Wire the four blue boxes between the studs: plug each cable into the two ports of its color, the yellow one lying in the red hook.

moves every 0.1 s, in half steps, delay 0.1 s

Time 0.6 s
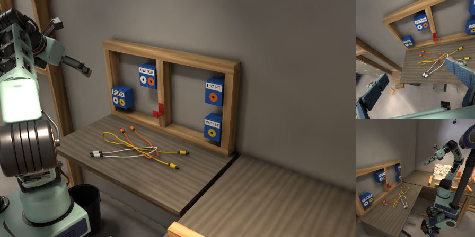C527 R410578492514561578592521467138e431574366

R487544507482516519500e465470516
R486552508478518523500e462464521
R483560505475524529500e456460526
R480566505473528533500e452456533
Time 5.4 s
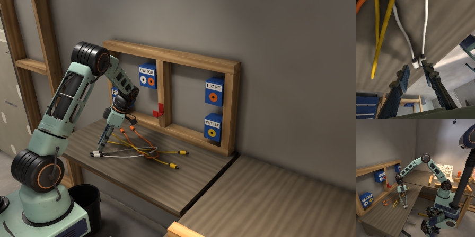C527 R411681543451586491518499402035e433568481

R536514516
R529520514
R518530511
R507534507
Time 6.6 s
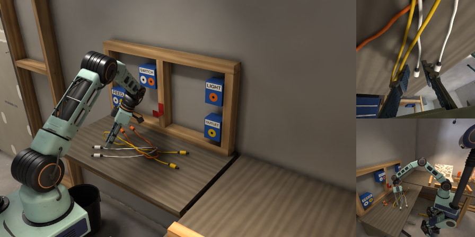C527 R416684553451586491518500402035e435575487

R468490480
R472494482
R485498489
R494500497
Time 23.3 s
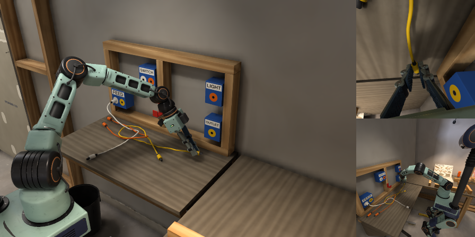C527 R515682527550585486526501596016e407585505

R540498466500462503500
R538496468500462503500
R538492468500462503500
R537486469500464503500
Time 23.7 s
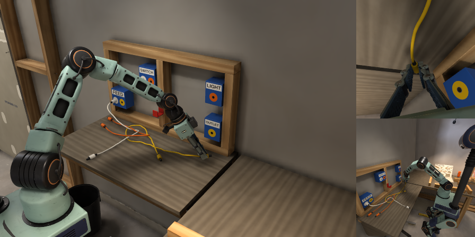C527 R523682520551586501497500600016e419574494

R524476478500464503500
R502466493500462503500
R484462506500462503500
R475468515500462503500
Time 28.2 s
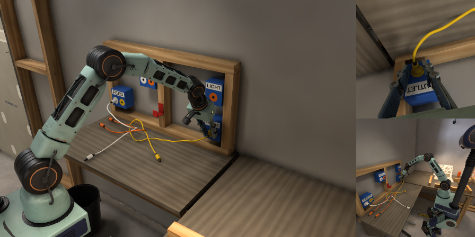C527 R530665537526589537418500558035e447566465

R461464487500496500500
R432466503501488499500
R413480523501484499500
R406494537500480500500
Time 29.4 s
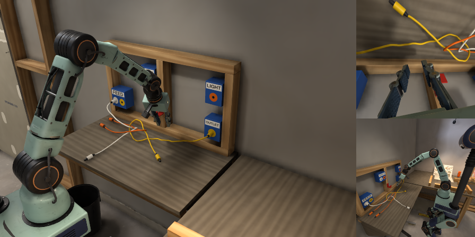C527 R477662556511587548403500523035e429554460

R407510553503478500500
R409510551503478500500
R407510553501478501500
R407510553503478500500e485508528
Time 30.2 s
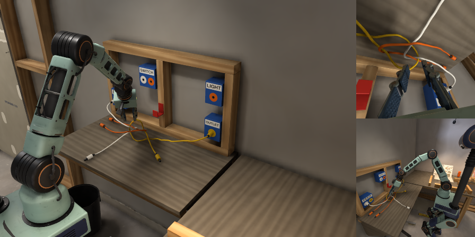C527 R436666578495585552401500490035e423557470

R407510553503478500500
R406510554503478500500
R410516553504480502500
R414526552503480503500
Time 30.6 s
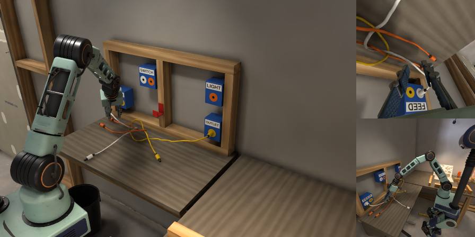C527 R415668589486584552404500474035e421561478

R432536547501480501500
R449544539503482500500
R471546527504488502500
R485542516501492501500
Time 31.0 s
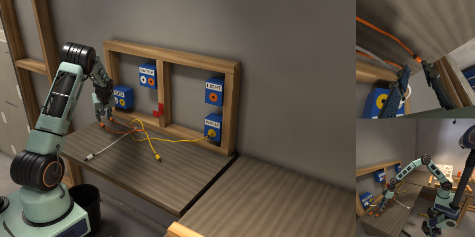C527 R401677598478583551408500461035e420569488

R497528508501496501500
R498510504
hold
hold
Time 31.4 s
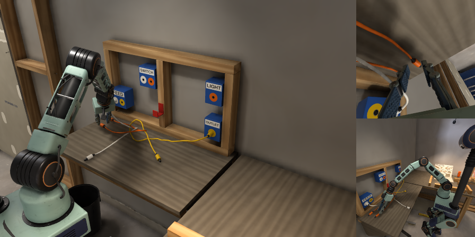C527 R400682600476583551409499458035e422574492

hold
R498512507
R494524514
R491530517499500499500
R492528515
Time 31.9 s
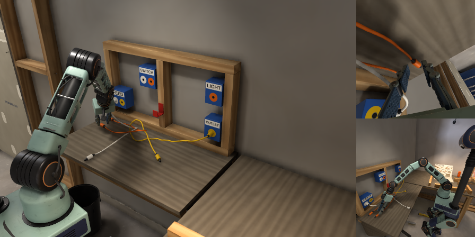C527 R399685602476583551409499458035e421577496

R494520514
R495516510
R497506506
hold
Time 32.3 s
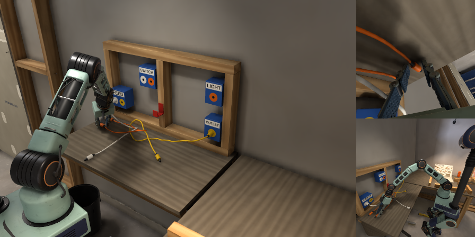C527 R398689604476583551409499458035e421580498

hold
R501500499500500500465
hold
R500500500
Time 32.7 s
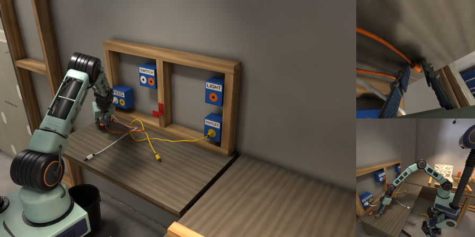C527 R398689604476583551409500458030e421580498

hold
hold
hold
R500500500
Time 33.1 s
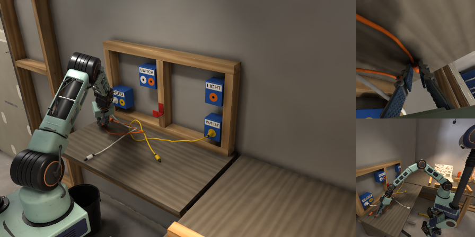C527 R398689604476583551409500458016e421580498

R500480497500504500500
R502454490500508500500
R504432469500516500500
R505424446500524500500
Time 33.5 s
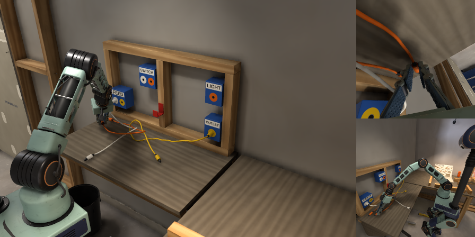C527 R398682603478583552407500462016e419576495

R507424428500530500500
R510430420499532499500
R512434416497534500500
R514436414497534500500
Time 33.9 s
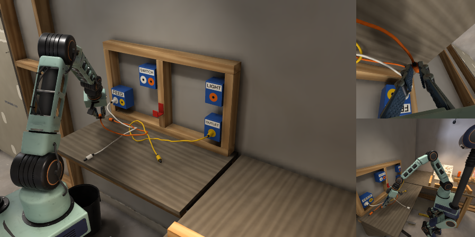C527 R400667587491583556401500484016e409559479

R522440412494534500500
R535448411494534500500
R550462416494534500500
R567474419493536498500
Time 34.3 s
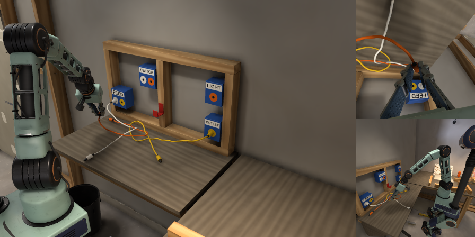C527 R407655568505584554400499509016e397548460

R582490430493536498500
R590502439493534498500
R596510445494534500500
R597512446496536498500
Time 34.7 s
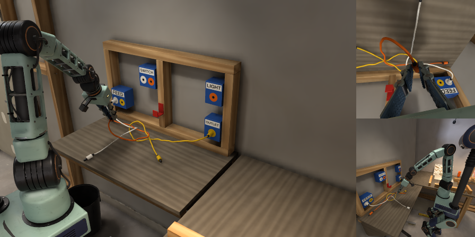C527 R428653552520586547407500538016e397544448

R597514446497536497500
R596514447499534499500
R597512449500534497500
R597514449500534497500
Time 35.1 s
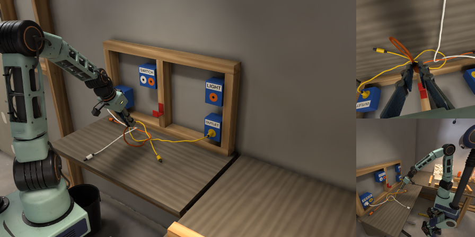C527 R449656541532586540420501561016e399544448

R596514447500534497500e496504522
R597512446502536496500
R594512449503534497500
R597512449503534497500
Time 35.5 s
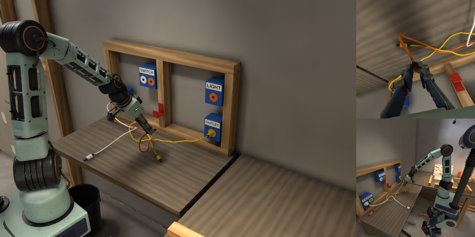C527 R468659531541585532436502577016e399545452

R598514448504534496500
R596514447503534494500
R596514447502534496500
R596512450503534497500
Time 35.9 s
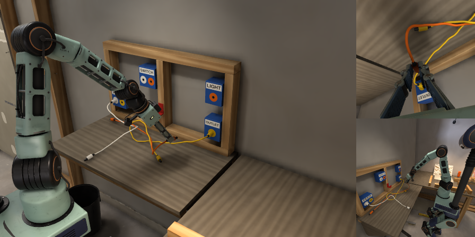C527 R489662520550584522458501591016e401548460

R596512450502534496500
R596512450500534497500
R594512452499532499500
R588512451500530500500
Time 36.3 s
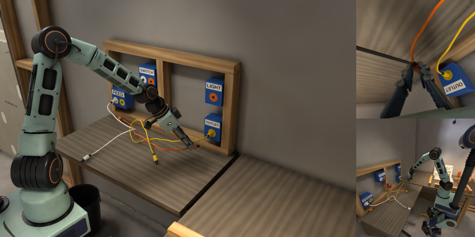C527 R510665510555583509483500599016e409553470

R575510461501524499500
R561506469500518497500
R533502480499510499500
hold
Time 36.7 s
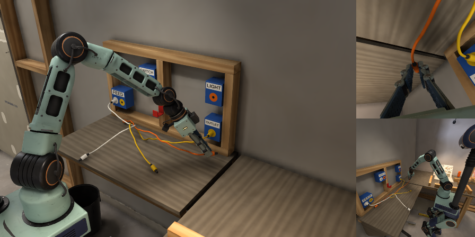C527 R526667503556583500500500600016e418559477

hold
hold
hold
hold
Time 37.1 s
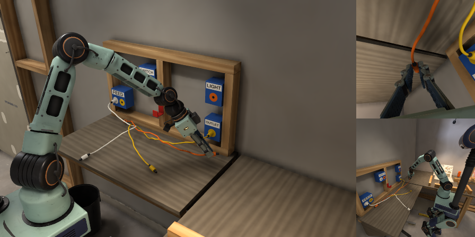C527 R526667502556583500500500600016e419559477

hold
hold
R514496474500502500500
R528492447
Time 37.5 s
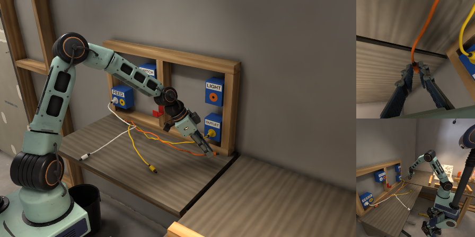C527 R526667502556583500500500600016e419559477

R536488429500504500500
R537488425500506500500
R539488424500506500500
R540488422499506499500
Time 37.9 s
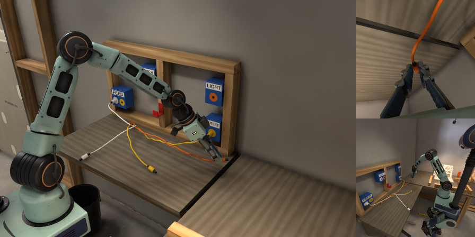C527 R534664487556583498504500600016e424557471

R540486422499506499500
R539486421500506500500
R539488421500506500500
R539488424500506500500
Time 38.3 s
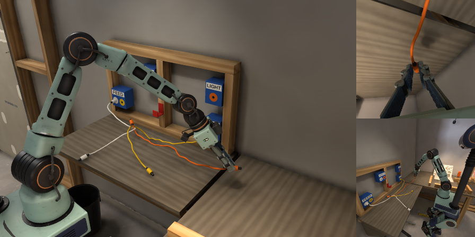C527 R543661470556583495509500600016e431556464

R539486424499506499500
R540486422499506499500
R540486422499506499500
R540488420499506499500
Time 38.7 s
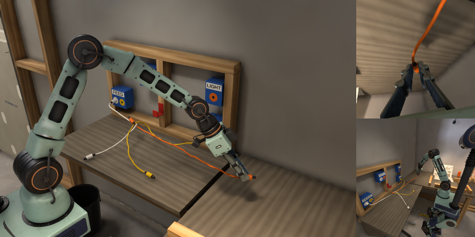C527 R552658455555583493514500599016e437556456

R540488420499506499500
R540488422500506500500
R540488422500506500500
R539488424500506500500
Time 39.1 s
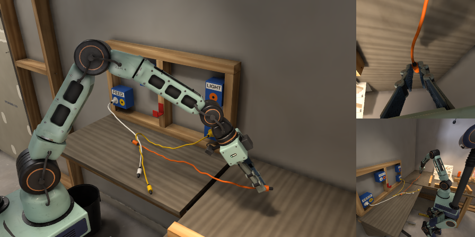C527 R562655435555583489519500598016e446558447

R537488425499506499500
R537486425499506499500
R537486425500506497500
R536488429501506499500
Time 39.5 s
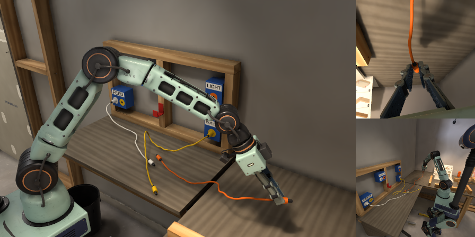C527 R570653421555583487523500597016e451560442

R529490440500504500500
R523494454500504500500
R512496475
R503498492499500499500
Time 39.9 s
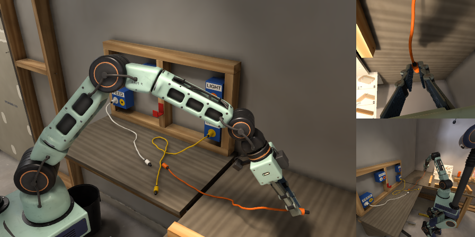C527 R576651409554583486526500596016e457564436

hold
hold
hold
hold
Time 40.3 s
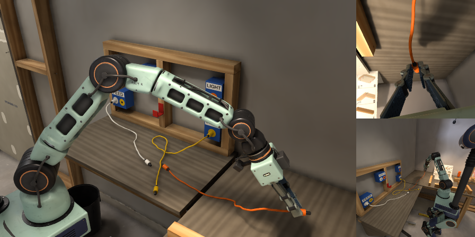C527 R577651409555582485526500597016e457564436

hold
hold
R495494524501496501500
R488488549501492501500
R480482576500486500500
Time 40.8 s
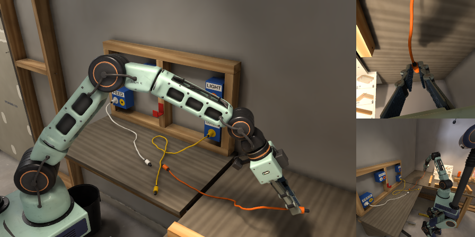C527 R575650414555583487523500597016e455563437

R475482594499478501500
R472480602499474501500
R472480605501472501500
R472480605501470501500
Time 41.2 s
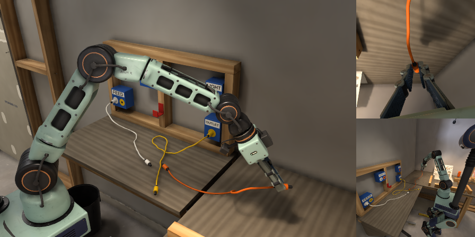C527 R569645435556583497505500600016e447557440

R472480605501470501500
R473480606501472501500
R470480606501472501500
R466480605501470501500
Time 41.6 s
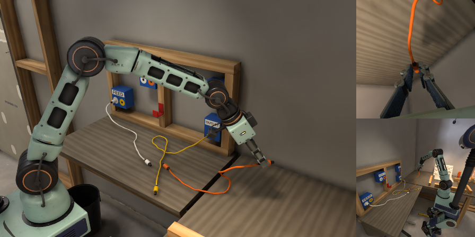C527 R562641455555583508486500599016e442554441

R460478602500470500500
R455476599500470500500
R449476596501472501500
R444476590501472501500
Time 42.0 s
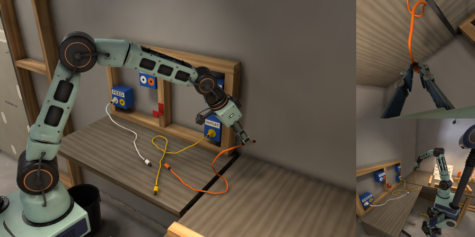C527 R553636477552583520464500593016e436551442

R440476588501472501500
R436474586501470501500
R436474586500470500500
R436474586499472501500
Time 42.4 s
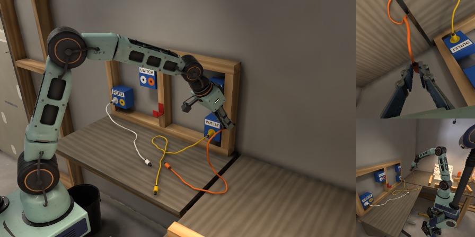C527 R538631496546583531445500583016e430548441

R435474589500472503500
R441476590501470501500
R451478589501472501500
R472482585500476500500
